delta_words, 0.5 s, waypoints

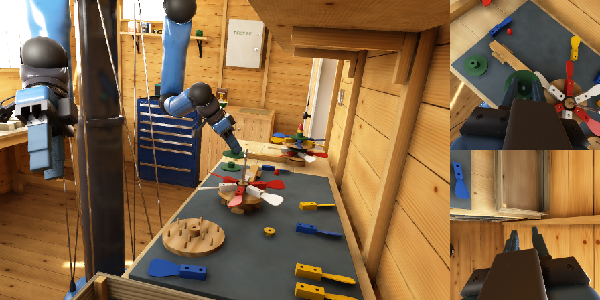R -266 176 444, 31 73 -61, -1 -64 -77, 30. L 58 273 994, 58 79 19, 31 -1 -95, 29. Base. Camera 432, 2 27 96, 100 -8 0

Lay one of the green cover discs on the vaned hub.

R right 0 L right 20 up 79 near 99 cw 33 close 29 B500500500
